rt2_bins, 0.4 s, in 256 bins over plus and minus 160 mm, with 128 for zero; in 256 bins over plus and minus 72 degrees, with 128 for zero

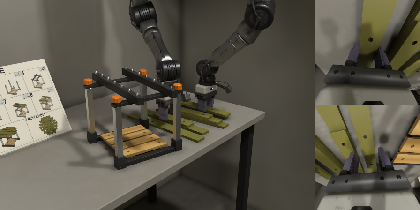R 98 77 805, 0 0 -100, 100 -3 0, 52. L -143 82 770, 1 0 -100, 100 -2 1, 41. Base. Camera 1087 901 1317, -70 -63 -35, -66 75 -1

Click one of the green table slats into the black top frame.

0 127 127 111 128 128 129 114 128 128 124 128 128 128 167 128 128 128
